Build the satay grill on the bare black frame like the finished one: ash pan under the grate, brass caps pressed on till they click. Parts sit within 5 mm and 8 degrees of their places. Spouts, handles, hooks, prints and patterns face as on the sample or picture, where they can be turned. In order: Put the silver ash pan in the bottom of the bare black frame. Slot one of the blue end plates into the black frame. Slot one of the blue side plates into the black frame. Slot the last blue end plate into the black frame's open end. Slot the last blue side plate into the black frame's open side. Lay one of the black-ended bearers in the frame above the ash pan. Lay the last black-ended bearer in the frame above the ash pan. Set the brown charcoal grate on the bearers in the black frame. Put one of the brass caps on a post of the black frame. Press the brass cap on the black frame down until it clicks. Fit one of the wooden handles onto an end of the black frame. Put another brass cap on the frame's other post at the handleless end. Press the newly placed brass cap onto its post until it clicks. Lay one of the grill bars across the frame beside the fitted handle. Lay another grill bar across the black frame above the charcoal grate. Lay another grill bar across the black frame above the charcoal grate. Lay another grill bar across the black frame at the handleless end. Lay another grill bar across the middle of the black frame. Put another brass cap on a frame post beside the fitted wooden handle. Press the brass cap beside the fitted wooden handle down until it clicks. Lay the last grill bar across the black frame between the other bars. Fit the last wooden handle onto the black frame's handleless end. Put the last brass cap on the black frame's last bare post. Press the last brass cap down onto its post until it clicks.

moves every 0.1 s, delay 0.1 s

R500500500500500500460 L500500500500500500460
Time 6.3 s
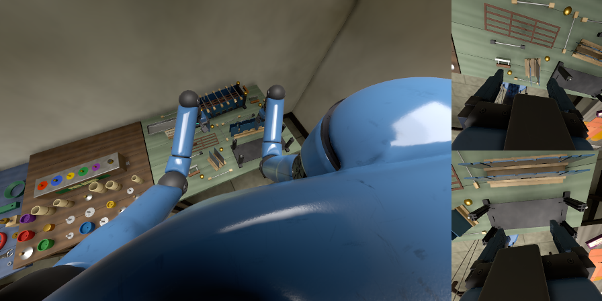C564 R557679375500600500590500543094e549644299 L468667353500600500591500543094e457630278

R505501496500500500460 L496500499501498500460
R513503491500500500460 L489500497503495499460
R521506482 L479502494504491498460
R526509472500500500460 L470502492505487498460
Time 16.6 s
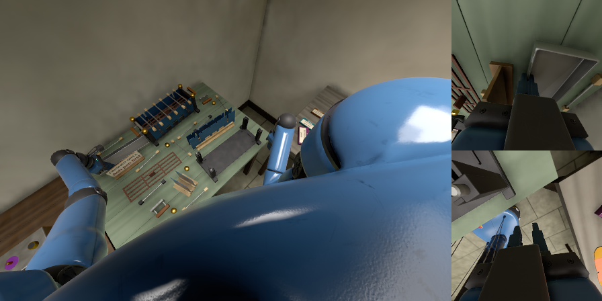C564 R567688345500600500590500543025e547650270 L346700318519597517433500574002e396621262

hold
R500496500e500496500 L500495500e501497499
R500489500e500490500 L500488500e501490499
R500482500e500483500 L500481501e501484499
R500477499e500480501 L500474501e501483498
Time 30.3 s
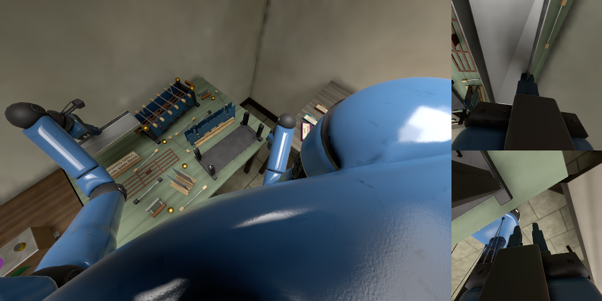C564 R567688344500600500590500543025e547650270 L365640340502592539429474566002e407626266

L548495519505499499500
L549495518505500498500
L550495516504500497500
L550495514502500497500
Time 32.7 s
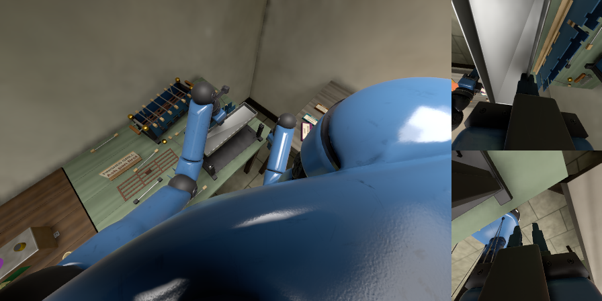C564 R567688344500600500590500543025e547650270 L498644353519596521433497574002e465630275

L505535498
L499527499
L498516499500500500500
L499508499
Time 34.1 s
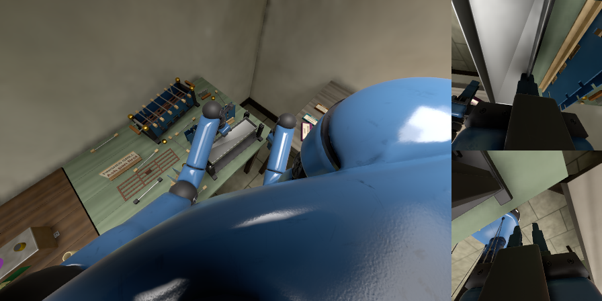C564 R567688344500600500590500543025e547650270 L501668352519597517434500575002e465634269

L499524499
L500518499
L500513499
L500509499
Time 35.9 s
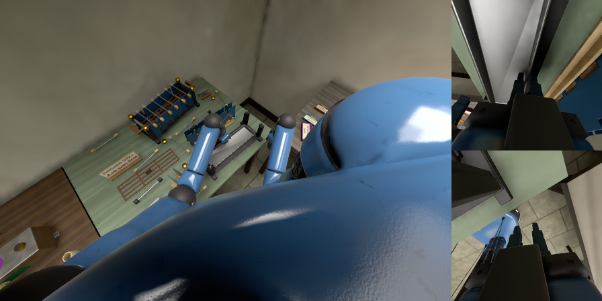C564 R567687344500600500590500543025e547650270 L501683352519597517433500575014e464637267

R500482500e500481500 L500482500e500482500
R500477499e500480500 L500478500e500480500
R500474499e500480501 L500474500e500479501
R500477500e500480501 L500476500e500480500
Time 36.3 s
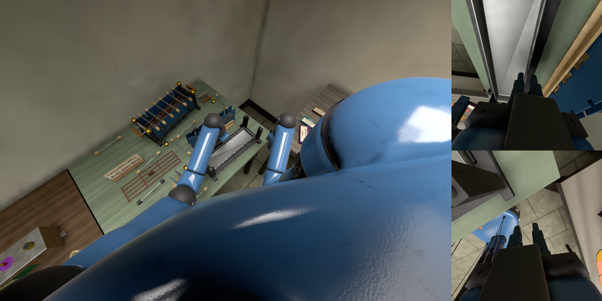C564 R567687344500600500590500543025e547651270 L501682352519597517433500575014e464637267

R500480500e500480500 L500480500e500480500
R500481500e500480500 L500481500e500480500
R500480500e500480500 L500480500e500480500
R500479500e500480500 L500479500e500480500
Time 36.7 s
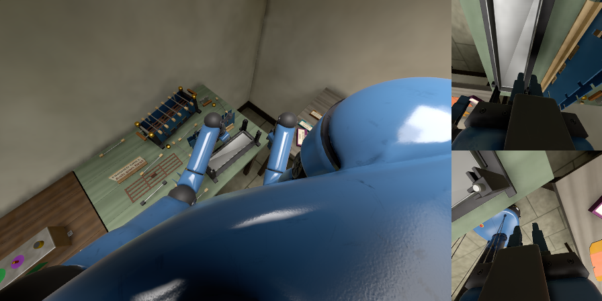C564 R567686344500600500590500543025e547651270 L501682352519597517433500575014e464637267

R500479500e500480500 L500479500e500480500
R500480500e500480500 L500480500e500480500
R500481500e500480499 L500481499e500480499
R500480500e500480500 L500480499e500480499
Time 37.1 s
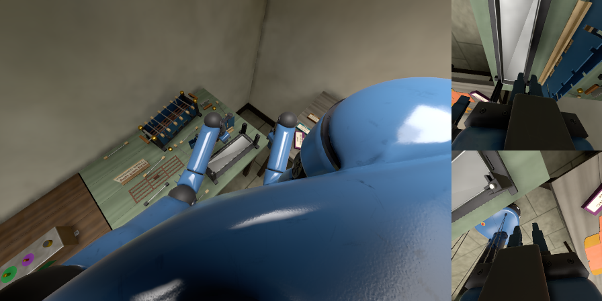C564 R567686345500600500590500543025e547651271 L501681352519597517433500575014e464637267

R500480499e500480500 L500480500e500480500
R500480499e500480500 L500480500e500480500
R500481500e500480499 L500481500e500480500
R500485500e500480499 L500485500e500480499
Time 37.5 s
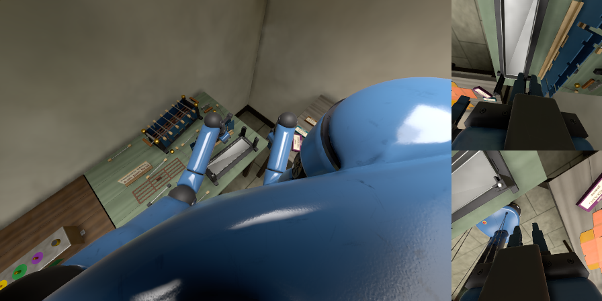C564 R567686344500600500590500543025e547651271 L501681352519597517433500575014e464637267

R500491500e500486498 L500492500e500486499
hold
hold
hold
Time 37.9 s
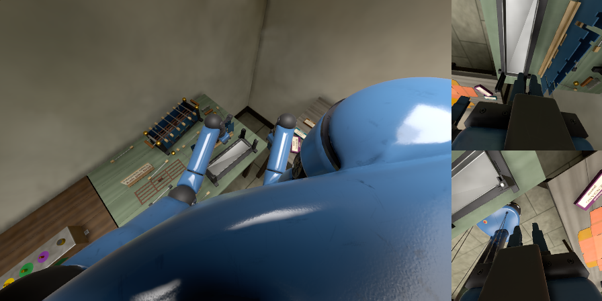C564 R567688345500600500590500543025e547650270 L501684352519597517433500575014e464636267

R500499500 L500498500
hold
R496500498 L497499497500501500510
R486500494501498500500 L489501490499504501500
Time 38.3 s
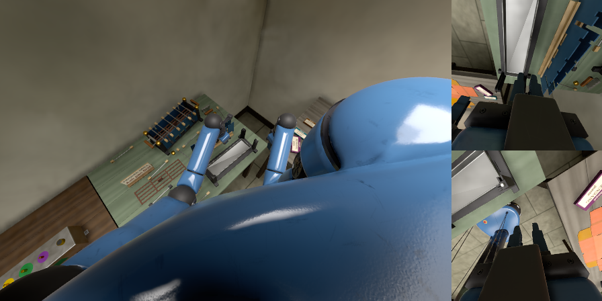C564 R567688344500600500590500543025e547650270 L501683351519597517434500575014e464636266

R473500490501495501500 L480503482498507502500
R461500485502494501500 L471503475498511504500
R453500482502493501500 L465504469497514505500
R450500480502492502500 L461505466497515505500
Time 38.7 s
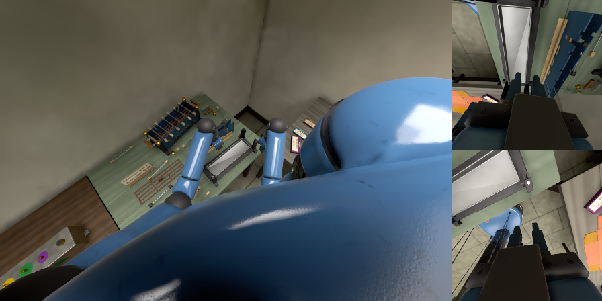C564 R553688339499600502587500549025e545650263 L491684342517598512444499583024e460640261

R449501481502492502500 L461505466497515505500
R449501481502492502500 L461505466497515505500
R450501481502492502500 L461505467497515506500
R450502481502492502500 L460505467497515506500
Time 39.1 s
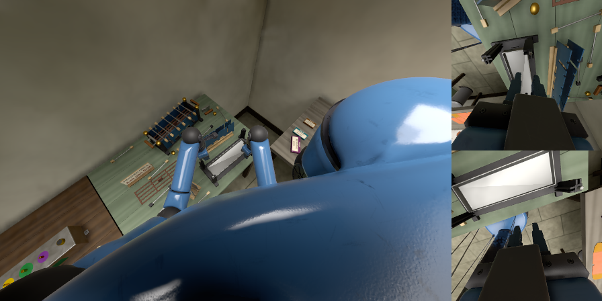C564 R531689331497600505580500560025e549649253 L474687328511599505465499594024e454645250

R449501481502492503500 L460505467498515506500
R448501480502493503500 L460505467499515506500
R448501480502493503500 L461505467499515506500
R448501481502492503500 L460505467499515507500
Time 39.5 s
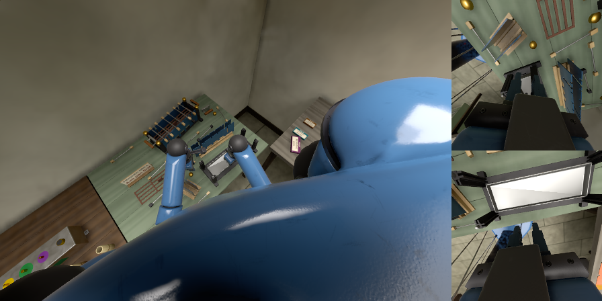C564 R508689322494599508573499568025e555648252 L456689313503600501488499599024e450649236

R449501481501492503500 L461505468499515507500
R448502481501492503500 L461505468500515506500
R448503481501492503500 L460505468500515506500
R448503481501492503500 L460505468500515507500
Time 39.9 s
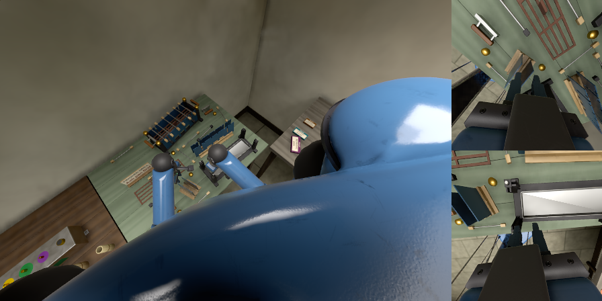C564 R486690314489599509564500577025e555649260 L438691298495600501511499599024e448650222

R448504481501492502500 L460504468501515507500
R448505481502492502500 L460504468502515506500
R450506482501492503500 L462504470502514506500
R456508483501493503500 L467504474502512505500
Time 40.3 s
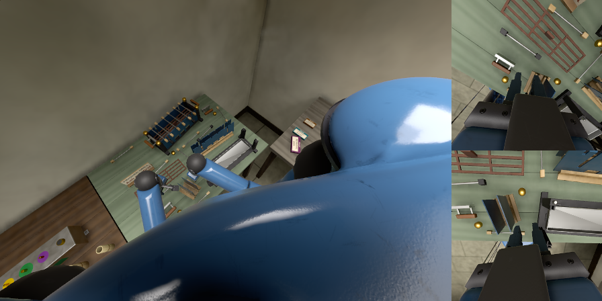C564 R463693305485598510554499584025e546650267 L421693284487599506533499594024e453649207

R464510487501495502500 L473503479501510504500
R477510492500497502500 L481502486501507504500
R487509497500498502500 L488502492501504503500
R495505499 L495501496500502501500
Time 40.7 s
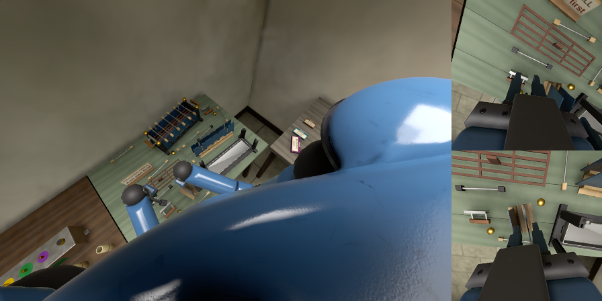C564 R450697300482598510548500588025e537649270 L411694276482598510546500589024e460647201

hold
hold
hold
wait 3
R500509500
